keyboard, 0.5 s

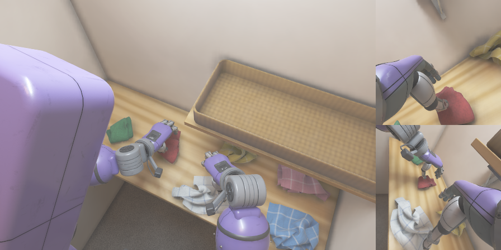R 36 785 259, 0 100 0, -40 0 92, 96, tips 15 -12 123, 21 106 124, 4 107 125, -13 107 122. L -107 868 430, 15 95 28, -45 32 -83, 50, tips 15 -14 124, 21 -79 126, 4 -80 126, -13 -80 122. Base. Camera 1748, -4 87 49, 100 5 0

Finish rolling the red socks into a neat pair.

L> a11 f26 s24 i8 e5 l5 z2 ring 0 -1 0
